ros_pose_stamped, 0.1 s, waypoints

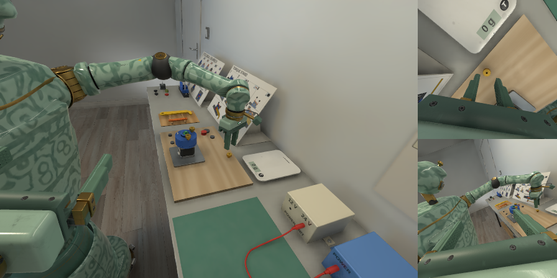R 394 -153 1156, -20 98 -8, 97 19 -13, 110. L 650 297 899, -1 0 -100, -62 -78 1, 33. Camera 599 -321 1322, -5 83 -55, 100 9 5
right_pose: {position: {x: 0.3939, y: -0.1527, z: 1.1561}, orientation: {x: -0.500, y: -0.536, z: -0.397, w: 0.552}}
right_gripper: {position: 0.1100}
left_pose: {position: {x: 0.6501, y: 0.2974, z: 0.8986}, orientation: {x: 0.944, y: -0.331, z: -0.003, w: 0.003}}
left_gripper: {position: 0.0329}

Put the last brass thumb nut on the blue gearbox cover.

right_pose: {position: {x: 0.3938, y: -0.1529, z: 1.1564}, orientation: {x: -0.500, y: -0.537, z: -0.397, w: 0.552}}
left_pose: {position: {x: 0.6509, y: 0.2977, z: 0.8867}, orientation: {x: 0.953, y: -0.303, z: -0.003, w: 0.003}}
left_gripper: {position: 0.0307}
